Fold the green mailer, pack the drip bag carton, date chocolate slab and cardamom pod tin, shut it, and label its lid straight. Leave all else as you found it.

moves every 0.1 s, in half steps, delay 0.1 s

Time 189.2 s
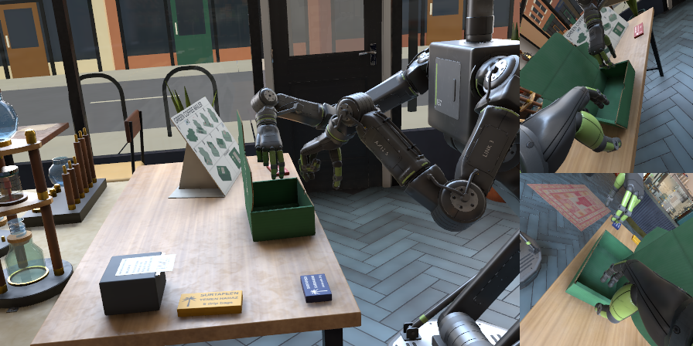C517 R501608613499600500507500400049t515515624i527579625m505578625r490540562l478540555e561583663 L529600553496600504569506428070t515496624i524411625m507411625r490459566l479460559e591598494

Rr500500502
Rl501500502
Rr500500501
R502488501l500500502e498490496 L503488500e498488499
R502472501e498474496 L503472500e498472499
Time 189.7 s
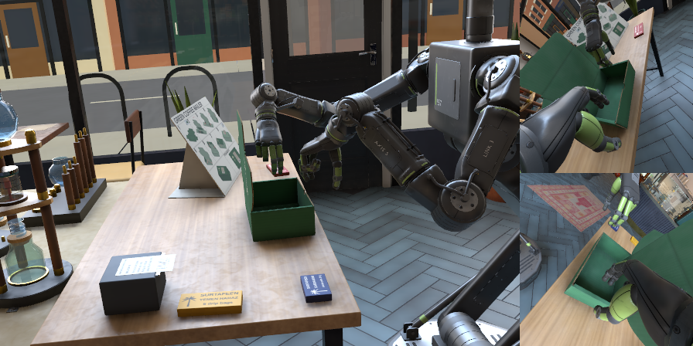C517 R501607613500600500507500400051t515514624i524580625m506579625r490540566l479540558e561583663 L529600553496600504569506428070t515496624i524411625m507411625r490459566l479460559e591598494

R502456501l500500501e498458499 L502456501e496460502
R503450500e498454499 L502450501e495456504
R503452500e497454498 L502450501e496456502
R503460500e500458497 L503460500e500458500
R502476501e501470498 L503476500e504470501
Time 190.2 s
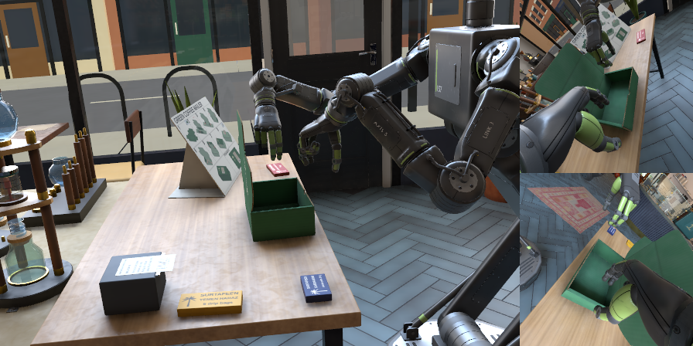C517 R501594613500600500507500400051t515514624i524580625m506579625r490540566l478540559e561571663 L529587553496600504569506428070t515496624i524411625m507411625r490459566l479460559e590586493

hold
hold
hold
hold
hold
L498464476504486508500
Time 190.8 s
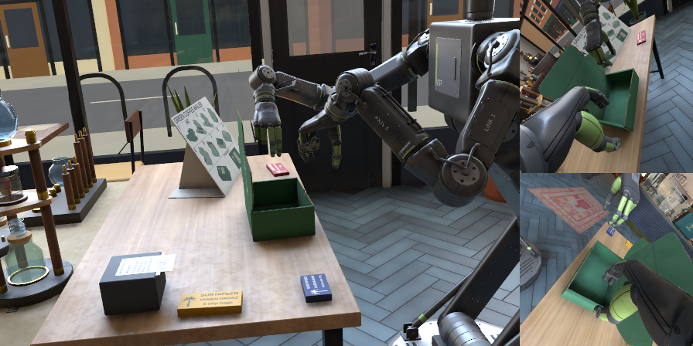C517 R501594613500600500507500400051t515514624i524580625m506579625r490540566l478540559e561570663 L529587553496600504569506428070t515496624i524411625m507411625r490459566l479460559e591585493

L494432452509474515500
L493420441509470517500
L493422441509468517500
L491420443509468517500
L491420443509468517500
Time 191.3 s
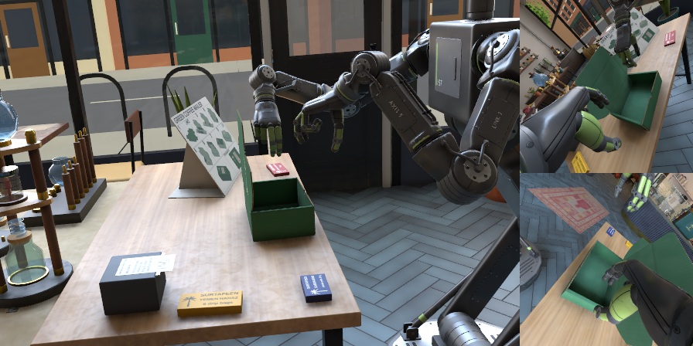C517 R501594613500600500507500400051t515514624i524580625m506579625r490540566l478540559e561570663 L527571542482598509581520445070t515496624i524411625m507411625r490459566l479460559e593581487

L491422443509470517500
L493422444509470517500e494482488
L492420445509468517500
L491428450509470517500
L496454469504482511500
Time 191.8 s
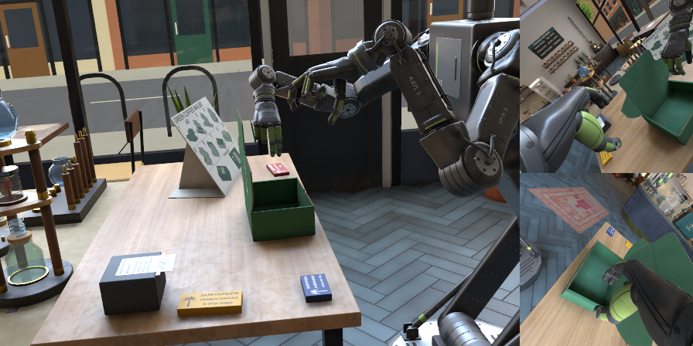C517 R501594613500600500507500400051t515514624i524580625m506579625r490540566l478540559e561570663 L523548524462592510589539476070t515496624i524411625m507411625r490459566l479460559e591574482

L500482490
hold
L503500502500500500500
hold
R504498508500502500500t500494500i500506500m500507500
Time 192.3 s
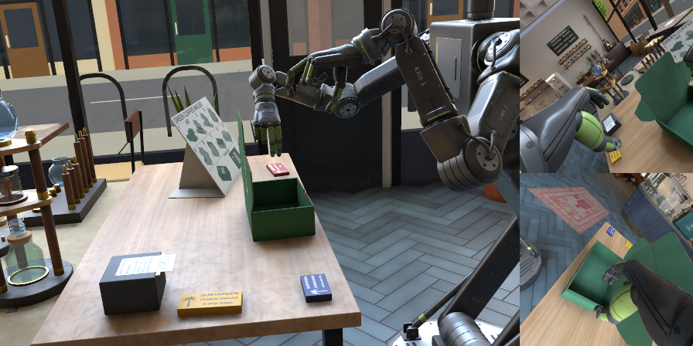C517 R501594613500600500507500400051t515514624i524580625m506579625r490540566l478540559e561570663 L522544522459591509589542481070t515496624i524411625m507411625r490459566l479460559e591573482

R504506544500520500500t500488500i500512500m500512500
R503516581500538500500
R504520602498546499500m500507500 L502496504
R505520605498546499500
R503520601500546500500
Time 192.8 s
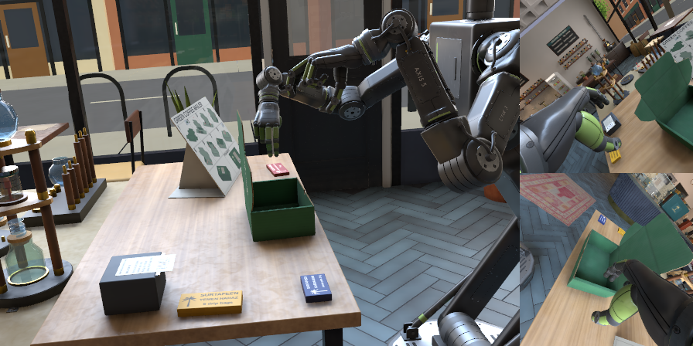C517 R502597630500600500479500402074t515502624i524591625m506591625r490540566l478540559e571576677 L522544522459591509589542481070t515496624i524411625m507411625r490459566l479460559e591573482

R502520598500548500500
R504520599500548500500
R503520601500546500500
R503520601502546501500
R504518599502546501500
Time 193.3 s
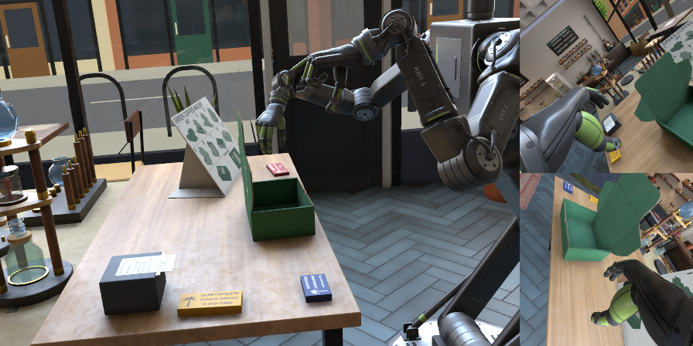C517 R502603657500600499439499421075t515502624i524591625m506592625r490540566l478540559e585579691 L522544522459591509589542481070t515496624i524411625m507411625r490459566l479460559e591573482

R504518599500546500500
R502520598500548500500
R502520598501548498500
R504520599501546498500
R504520599502546501500
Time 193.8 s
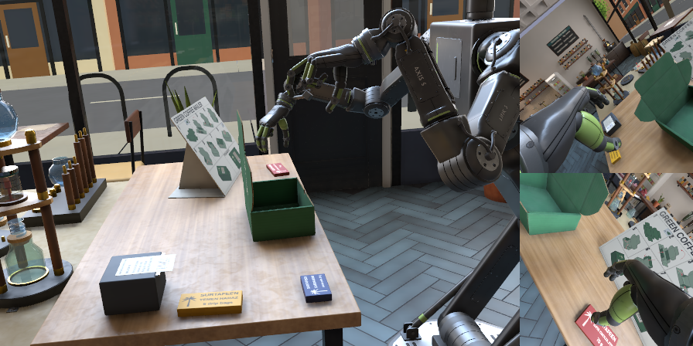C517 R502609684500600499411500455075t515502624i524591625m506592625r490540566l478540559e596579699 L522544522459591509589542481070t515496624i524411625m507411625r490459566l479460559e591573482

R505524592502544501500
R503548555500526500500
R501568518
R501552498
R501516496503500500500
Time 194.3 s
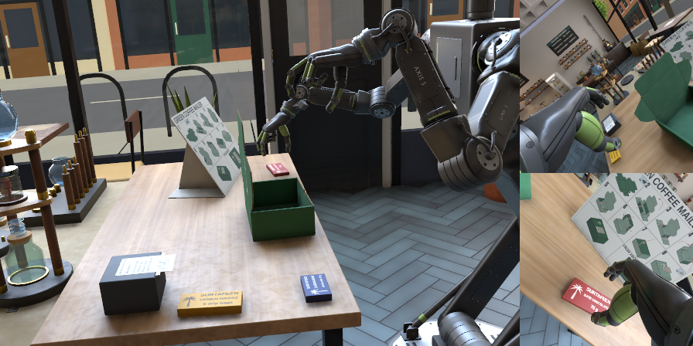C517 R503622700500600499403500478075t515502624i524591625m506592625r490540566l478540559e600582699 L522544522459591509589542481070t515496624i524411625m507411625r490459566l479460559e591573482

R502498497
hold
hold
hold
R503530502
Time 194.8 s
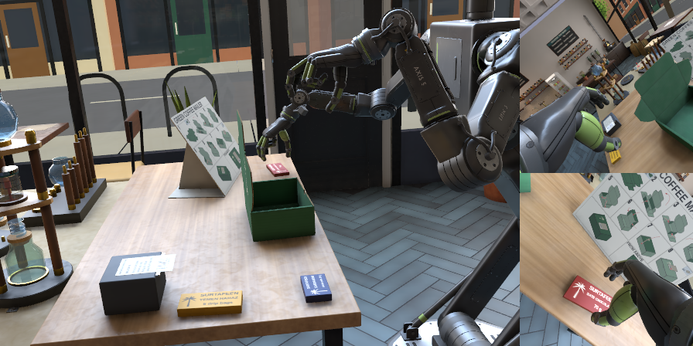C517 R503622700500600500402500478075t515502624i524591625m506592625r490540566l478540559e600582698 L522544522459591509589542481070t515496624i524411625m507411625r490459566l479460559e591573482

R505558504
R506556502
R503532500500500503500
R501514498
hold
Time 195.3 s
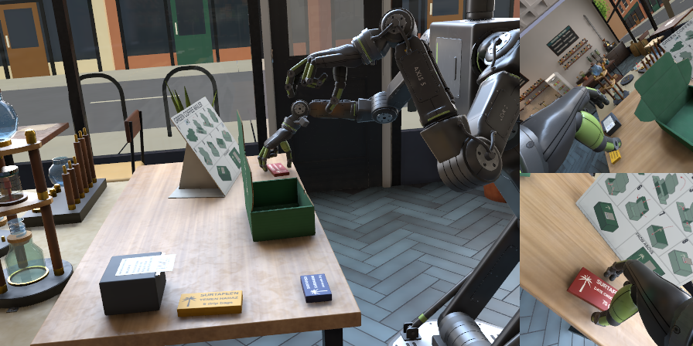C517 R503633701500600500402500478075t515502624i524591625m506592625r490540566l478540559e600585696 L522544522459591509589542481070t515496624i524411625m507411625r490459566l479460559e591573482

hold
Rt500508500i500492500m500494500
Rt500514500i500486500m500488500
Rt500514500i500486500m500488500
Rt500505500i500494500m500490500
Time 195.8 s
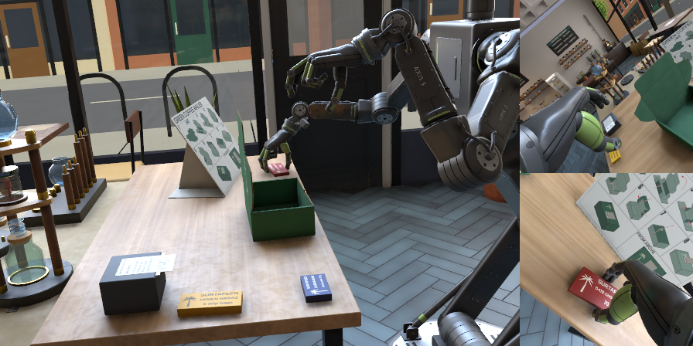C517 R503634701500600500402499478057t515511624i524582625m506584625r490540566l478540559e600585696 L522544522459591509589542481070t515496624i524411625m507411625r490459566l479460559e591573482

Rt500497500i499500500m500495500
Rt501503500i499498500m500499500
Rt501511499i499495500m500498499r500500498l501500499
R503498500t501520498i500492500m500495499r500500497l501500497
Rm500494499
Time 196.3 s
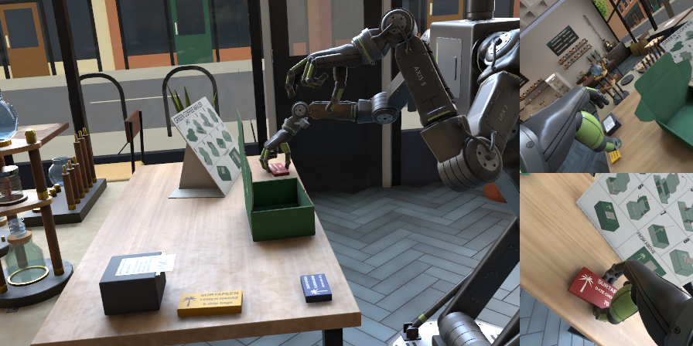C517 R503634701500600500402500478053t515512624i523579625m506580625r490540565l479540558e600585696 L522544522459591509589542481070t515496624i524411625m507411625r490459566l479460559e591573482

Rt501519498i499490499m500491499r500500497
Ri499489498m500491498r500500497l500500498
Rl500500498
Rr500500497l500501498
R503492500
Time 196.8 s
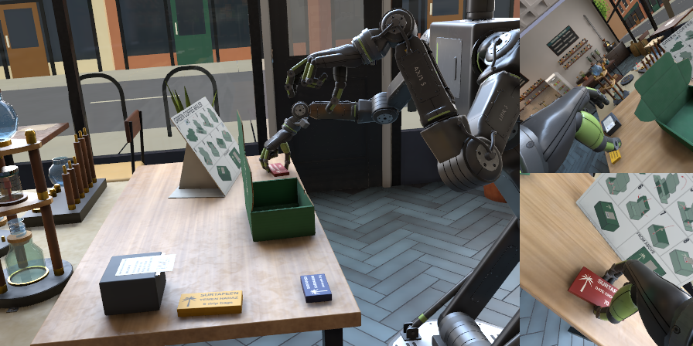C517 R503634701500600500402500478051t515513624i524579625m507579625r490540560l479540554e600585696 L522544522459591509589542481070t515496624i524411625m507411625r490459566l479460559e591573482

R503466500i499490499r500501497l500501498
R503434500
R501416498
R501416498r500501498l500501498
R501418498
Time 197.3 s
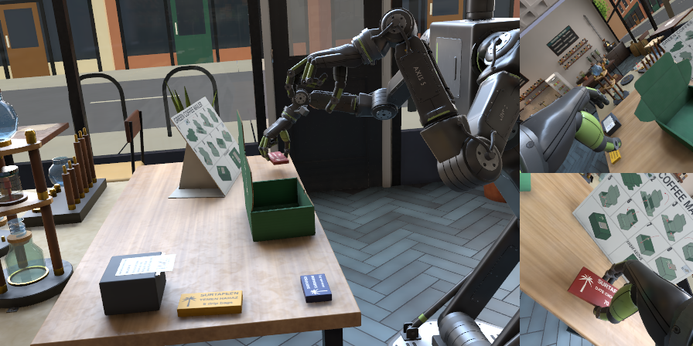C517 R503620701499600500402499478051t515513625i524579625m507579625r490541558l478541552e601582699 L522544522459591509589542481070t515496624i524411625m507411625r490459566l479460559e591573482

R502418494
R509416469498500506500r500502499
R518414441497498513500
R524414427496496515500e514508501
R522414426495496516500
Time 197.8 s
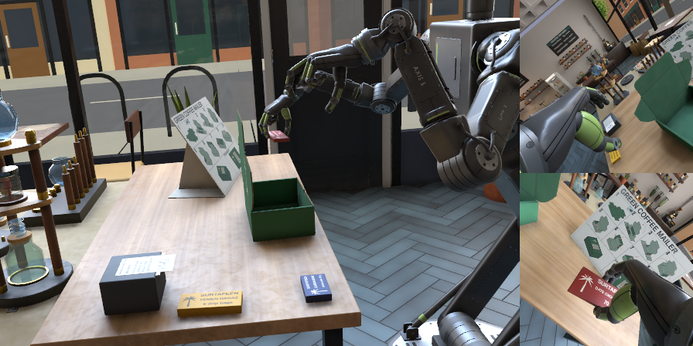C517 R506596690492600498403492477051t515513625i524579625m507579625r490543556l478542551e602578703 L522544522459591509589542481070t515496624i524411625m507411625r490459566l479460559e591573482

R520414425495496516500
R520414425495496516500
R519414426493496515500
R519414426493496515500
R520414425495496516500
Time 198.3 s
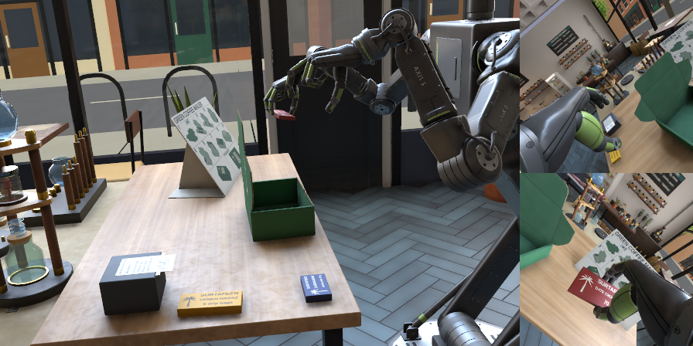C517 R510573670477597493406476474051t515513625i524579625m507579625r490543556l478542551e600578702 L522544522459591509589542481070t515496624i524411625m507411625r490459566l479460559e591573482

R520414425496496515500
R520416425496496515500
R522416426495496516500
R522414426493496515500
R520420432495496514500
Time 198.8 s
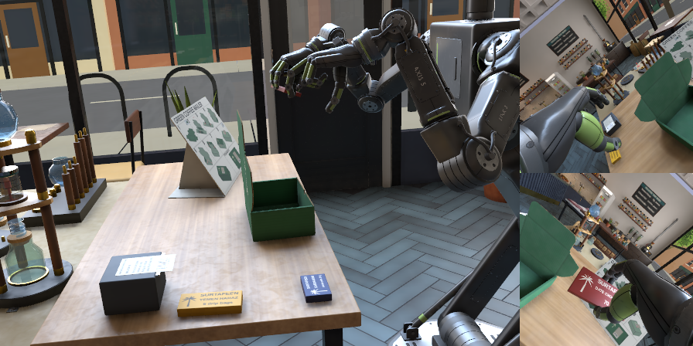C517 R515551650463592489412461473051t515513625i524579625m507579625r490543556l478542551e588573698 L522544522459591509589542481070t515496624i524411625m507411625r490459566l479460559e591573482

R513450457497498510500
R507482485
hold
hold
hold
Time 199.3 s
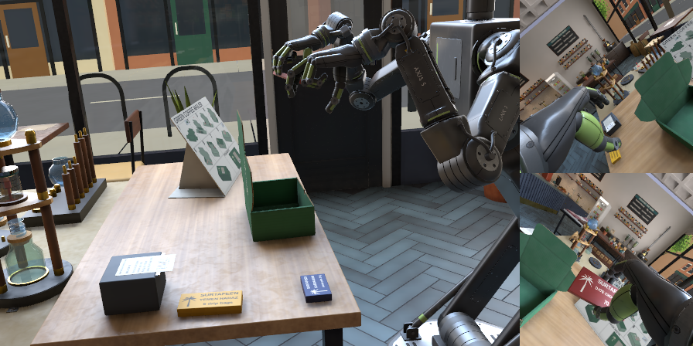C517 R516544644459590487414457473051t515513625i524579625m507579625r490543556l478542551e583571696 L522544522459591509589542481070t515496624i524411625m507411625r490459566l479460559e591573482

hold
R500498500
hold
hold
hold
B502499500
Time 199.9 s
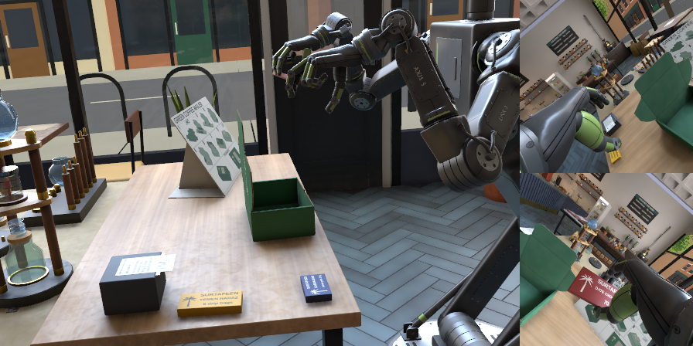C517 R516545644459590487414457472051t515513625i524579625m507579625r490543556l478542551e583571696 L522544522459591509589542481070t515496624i524411625m507411625r490459566l479460559e591573482

B510495500
B521490501
B531485502
B539481502
B546478502
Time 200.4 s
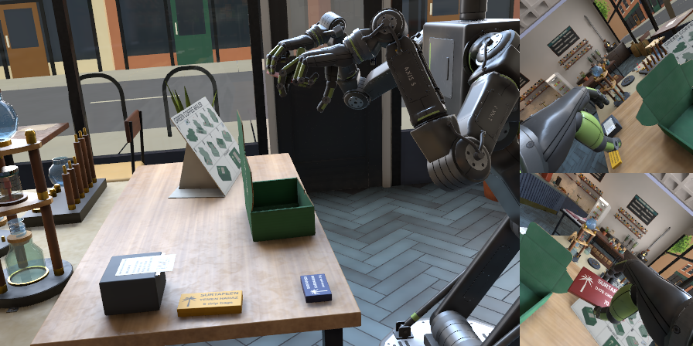C517 R506544648459590487414457472051t515513625i524579625m507579625r490543556l478542551e570571701 L513544525458590509589543482070t515496624i524411625m507411625r490459566l479460559e579573487

B551476502
Rt502519497m499492499 B553474502
B553474502
B550476502
B545479502
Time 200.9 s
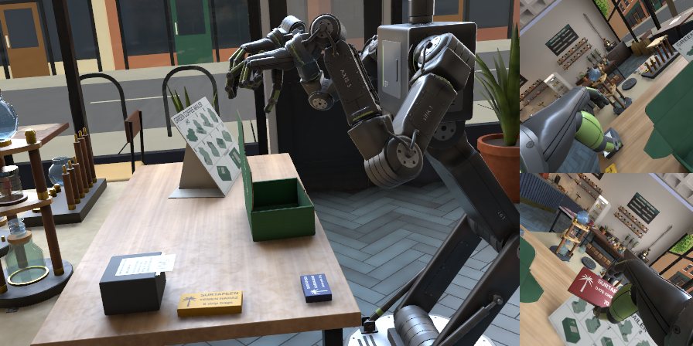C517 R476545659460590486414457472051t515513624i524579625m506579626r490543556l478542551e540571712 L484544537459591508589542482070t515496624i524411625m507411625r490459566l479460559e551573498

B538482502
B529486502
B519491501
hold
hold
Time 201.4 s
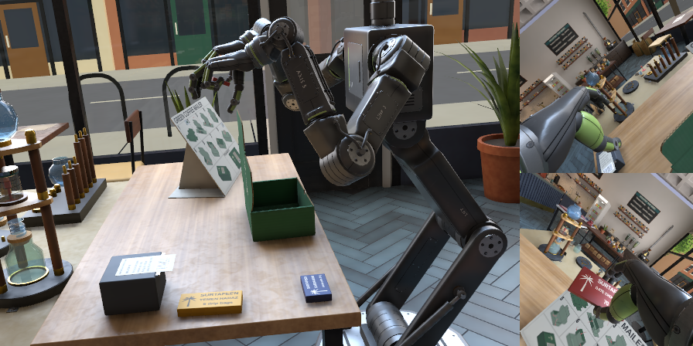C517 R459545665460590486414457471051t515513624i524579625m506579626r490543556l478542551e526571718 L467544543459591508589542483070t515496624i524411625m507411625r490459566l479460559e538573503

hold
hold
hold
hold
hold
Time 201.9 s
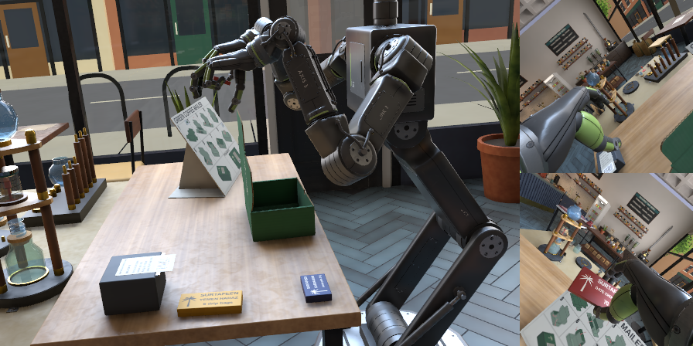C517 R460545665460590486414457471051t515513624i524579625m506579626r490543556l478542551e526571717 L468544542459591508589542483070t515496624i524411625m507411625r490459566l479460559e538573504

hold
hold
hold
L499530469504476495500t500503500i500497500m500497500
L495564438509452489500
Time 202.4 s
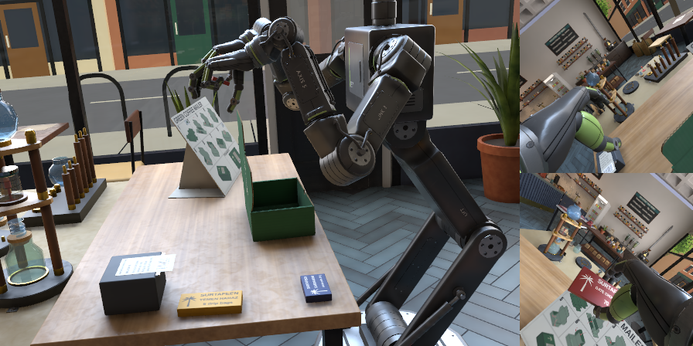C517 R460544665459590486414457471051t515513624i524579625m506579626r490543556l478542551e526571717 L468544542458591508589542483070t515496624i524411625m507411625r490459566l479460559e538573503

L495578425510444487500
L495576425510442487500
L496576426510442487500
L496576426510442487500
L495576425510442487500
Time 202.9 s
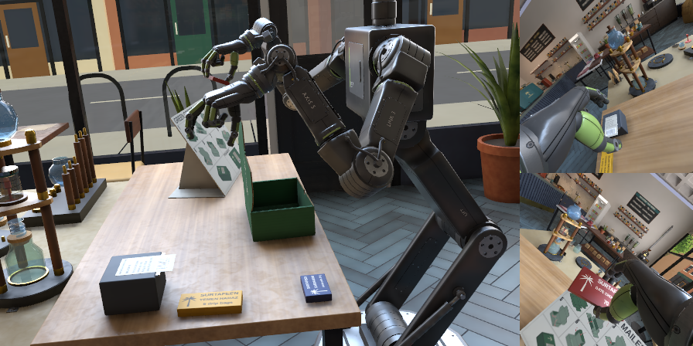C517 R460545665460590486414457471051t515513624i524579625m506579626r490543556l478542551e526571717 L467566521469595497588530536075t515498624i524408625m507408625r490459566l479460559e549583504

L492576425510442487500
L493576424510442487500
L493576424510442487500
L495576425508442486500
L493576424508442486500
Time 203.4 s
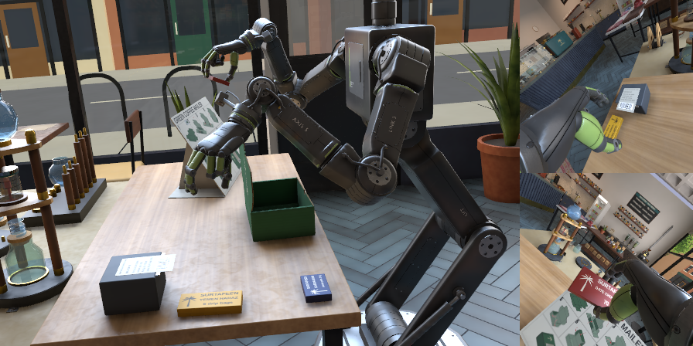C517 R460545665459590486414457471051t515513624i524579625m506579626r490543556l478542551e526571717 L465587501483598494559515579075t515498624i524408625m507408625r490459566l479460559e549587509

Rt500518497m500492498 L493576424510442487500
L493574424510442487500
L493574424510442487500
L492576428509446489500
L497580455505466494500
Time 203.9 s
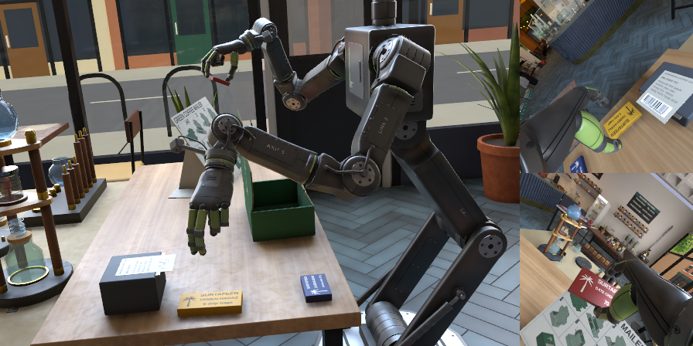C517 R460545665459590486414457471051t514513624i524579625m506579625r490543556l478542551e526571717 L464608480498600499512501599075t515498624i524408625m507408625r490459566l479460559e539585514

L501580486
L503552500
hold
hold
hold
